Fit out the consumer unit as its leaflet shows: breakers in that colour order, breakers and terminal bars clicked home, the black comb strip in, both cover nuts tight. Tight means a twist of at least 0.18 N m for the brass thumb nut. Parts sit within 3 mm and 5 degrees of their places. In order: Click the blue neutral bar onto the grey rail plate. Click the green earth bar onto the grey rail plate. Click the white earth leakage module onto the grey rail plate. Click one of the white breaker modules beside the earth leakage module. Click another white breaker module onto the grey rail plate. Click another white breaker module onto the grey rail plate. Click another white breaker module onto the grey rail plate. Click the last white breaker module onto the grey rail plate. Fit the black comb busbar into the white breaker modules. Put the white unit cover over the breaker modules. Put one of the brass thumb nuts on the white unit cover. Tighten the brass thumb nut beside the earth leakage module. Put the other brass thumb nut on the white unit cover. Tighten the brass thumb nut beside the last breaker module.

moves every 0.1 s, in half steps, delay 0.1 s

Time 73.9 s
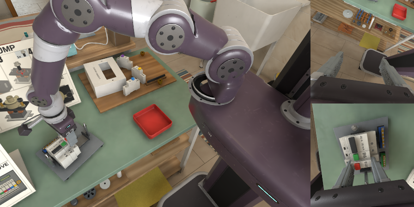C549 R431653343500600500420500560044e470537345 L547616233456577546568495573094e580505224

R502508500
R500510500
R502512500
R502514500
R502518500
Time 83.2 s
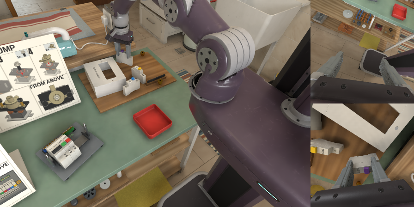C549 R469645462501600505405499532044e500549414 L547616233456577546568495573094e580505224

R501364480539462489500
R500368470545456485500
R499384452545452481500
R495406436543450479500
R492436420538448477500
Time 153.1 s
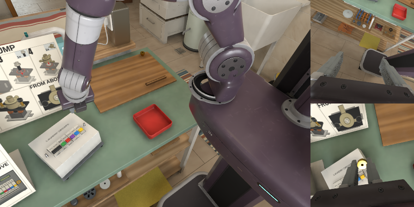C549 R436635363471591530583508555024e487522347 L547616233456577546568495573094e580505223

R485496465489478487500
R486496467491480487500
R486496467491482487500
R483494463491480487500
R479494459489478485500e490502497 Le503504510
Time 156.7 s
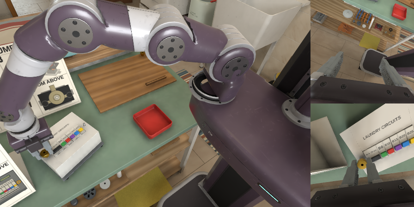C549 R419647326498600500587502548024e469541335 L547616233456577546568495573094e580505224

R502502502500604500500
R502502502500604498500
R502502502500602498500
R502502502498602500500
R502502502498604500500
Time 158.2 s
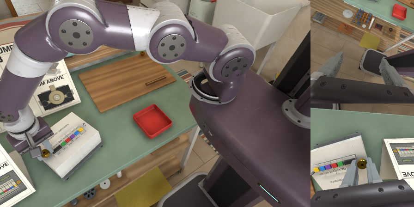C549 R419647326499600500434499425024e469541335 L547616233456577546568495573094e580505224

R502500502498602500500
R502500502498604498500
R502500502500602498500
R502500502500602500500
R502500502500602500500
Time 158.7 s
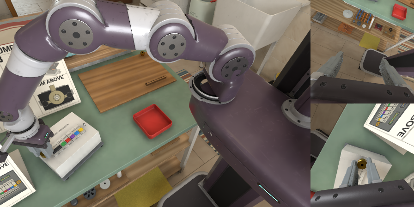C549 R419647326499600499402499522024e469542336 L547616233456577546568495573094e580505224

R502500502500602498500
R502500502500594498500
R502500502500560500500
R502500502500522500500
hold
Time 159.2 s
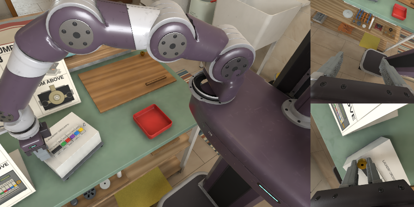C549 R419647326498600499450500587024e469541335 L547616233456577546568495573094e580505224

hold
R502500502500500500514
R502500502500500500509
R502500502500498500500
hold
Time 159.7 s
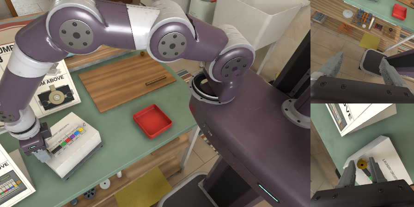C549 R419648326499600499452500588033e469542336 L547616233456577546568495573094e580505224

R500496500500476500500
R500496500500434500500
R502498500500406500500
R502498500500396500500
R502498502498396500500
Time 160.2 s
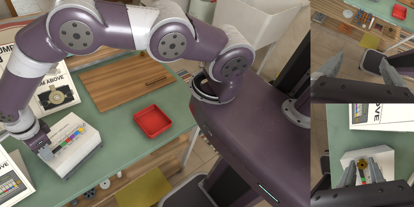C549 R419648326499600500414500552033e469542335 L547616233456577546568495573094e580505224

R502498502498398500500
R502498502500396502500
R502498500500396502500
R502498500500396500500
R502498502500396500500
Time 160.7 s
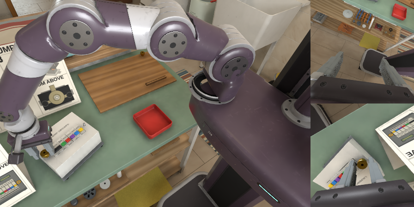C549 R419647326499600499409499458033e469542336 L547616233456577546568495573094e580505224

R502498502500396500500
R502498500500396502500
R502498500500396502500
R502498502500398500500
R502498502500398500500
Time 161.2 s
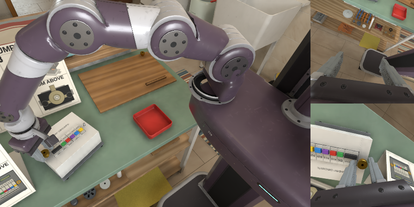C549 R419647326499600500485499401033e469542335 L547616233456577546568495573094e580505224

R502498502500396500500
R502498500500396500500
R502498500500396502500
R502498500500396502500
R502496502500396502500
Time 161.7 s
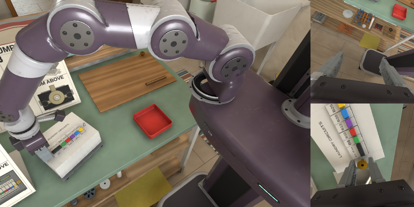C549 R419648326499600499574501433033e469542336 L547616233456577546568495573094e580505224

R502496502500396502500
R502498502500398500500
R500498500502396500500
R502498500500396502500e494496496 Le498500502
R502498500500420502500
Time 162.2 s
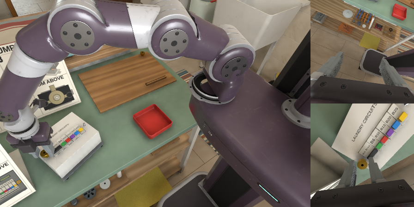C549 R419647326499600500597501524033e469542336 L547616233456577546568495573094e580505224

R502498502500462502500
R502498502500490500500
R502498500
R500498500500500500467
hold
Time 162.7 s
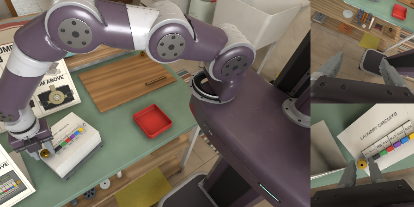C549 R419647326499600500587501549033e469541335 L547616233456577546568495573094e580505224

hold
hold
R502498502500524500500
R502498502500566500500
R502498502500596500500
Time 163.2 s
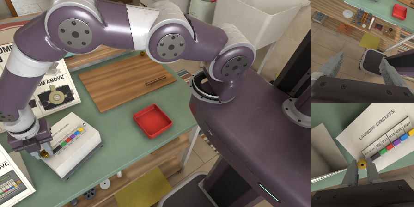C549 R419647326499600500593501537024e469541335 L547616233456577546568495573094e580505224

R502498502500604500500
R502498502500602500500
R502498502500604500500
R502498502500604500500
R502498502500604498500
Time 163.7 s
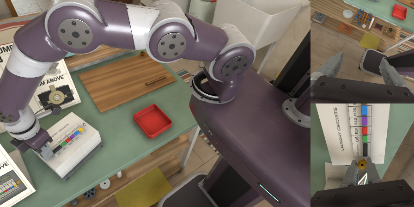C549 R419647326498600500583501444024e469541335 L547616233456577546568495573094e580505224

R502498502500604498500
R502498502498604500500
R502498502498604500500
R502498502500604500500
R502498502500604498500
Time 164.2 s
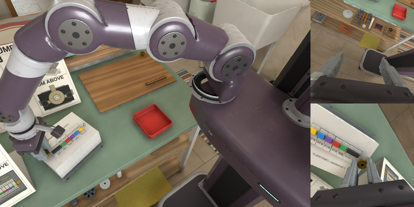C549 R419647326499600500499500400024e469541335 L547616233456577546568495573094e580505224

R502498502498604498500
R502498502500604500500
R502498502500604500500
R502498502500604500500
R502498502500604500500
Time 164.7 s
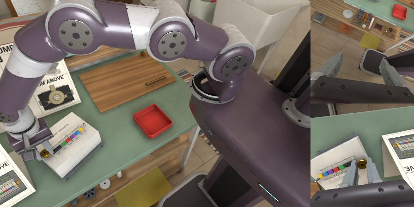C549 R419647326499600500416499445024e469542335 L547616233456577546568495573094e580505224

R502498502500602500500
R502498502500604500500
R502498502500604498500
R502498502500604498500
R502498502500604500500
